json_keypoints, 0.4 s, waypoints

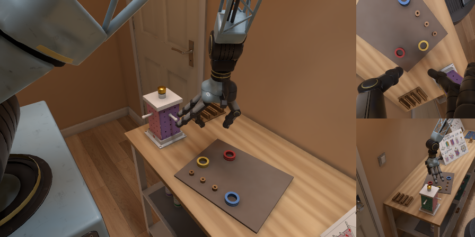R 641 176 982, -1 6 -100, -80 60 4, 61, tips 0 -43 176, 30 123 158, 0 41 178, -30 122 160. Base. Camera 158 -308 1474, 46 68 -57, 81 -58 -3
{"arm": {"points": [643.1, 169.5, 1102.0, 673.7, 151.7, 980.4, 609.2, 200.6, 984.0], "thumb": [0.0, -43.1, 175.6], "index": [30.3, 123.2, 158.4], "middle": [0.0, 41.2, 177.9], "ring": [-30.3, 121.7, 159.7]}, "base": [0.0, 0.0, 0.000]}

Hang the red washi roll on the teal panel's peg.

{"arm": {"points": [714.7, 157.2, 1051.7, 700.0, 103.6, 937.7, 657.0, 173.4, 939.9], "thumb": [0.0, -44.3, 175.6], "index": [30.3, 124.5, 157.1], "middle": [0.0, 41.5, 177.9], "ring": [-30.3, 125.6, 155.8]}, "base": [0.0, 0.1, 0.000]}
